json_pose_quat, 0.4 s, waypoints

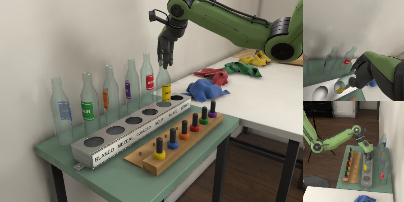R 538 -432 1019, 6 3 -100, 44 -90 0, 19, tips 14 30 124, 21 66 126, 4 63 124, -12 60 121. Base. Camera 330 396 1237, 27 -88 -38, -96 -29 -1
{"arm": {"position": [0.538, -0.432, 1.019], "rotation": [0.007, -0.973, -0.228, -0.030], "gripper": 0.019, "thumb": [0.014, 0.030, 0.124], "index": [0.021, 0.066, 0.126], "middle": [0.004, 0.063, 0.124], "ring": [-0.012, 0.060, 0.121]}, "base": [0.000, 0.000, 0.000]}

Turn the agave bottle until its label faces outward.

{"arm": {"position": [0.537, -0.431, 1.019], "rotation": [0.010, -0.976, -0.215, -0.039], "gripper": 0.005, "thumb": [0.016, 0.043, 0.120], "index": [0.021, 0.055, 0.122], "middle": [0.005, 0.060, 0.123], "ring": [-0.012, 0.062, 0.121]}, "base": [0.000, 0.000, 0.001]}
